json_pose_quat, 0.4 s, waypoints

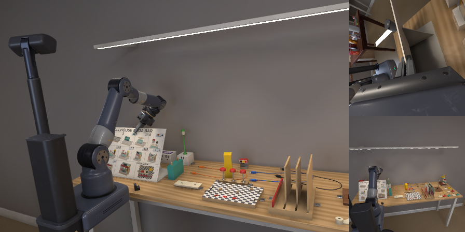R 504 85 247, -41 58 -71, 86 -1 -51, 3. Base. Camera -823 -947 618, 86 49 -18, 48 -87 -10
{"arm": {"position": [0.504, 0.085, 0.247], "rotation": [0.382, -0.710, -0.590, -0.028], "gripper": 0.003}, "base": [0.000, 0.000, 0.000]}

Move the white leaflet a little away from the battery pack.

{"arm": {"position": [0.501, 0.085, 0.258], "rotation": [0.380, -0.710, -0.592, -0.029], "gripper": 0.004}, "base": [0.000, -0.001, -0.001]}
